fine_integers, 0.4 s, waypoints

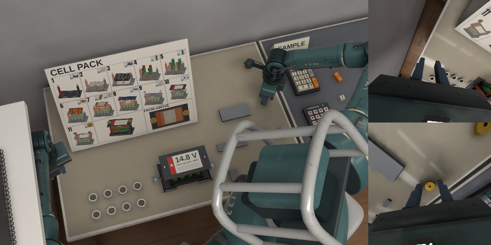R 369 -417 818, -1 0 -100, 50 -87 -1, 41. L 568 273 917, -1 0 -100, -20 -98 0, 26. Base. Camera 11 309 2144, 32 -31 -90, -67 -74 2
36920,-41667,81790,-30298,-8055,192,4057,56798,27333,91707,-31225,3233,83,2604,0,0,0

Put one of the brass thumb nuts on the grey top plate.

36964,-41703,81624,-30307,-8054,176,1957,56813,27268,91671,-31271,3114,110,2604,-1,-5,0
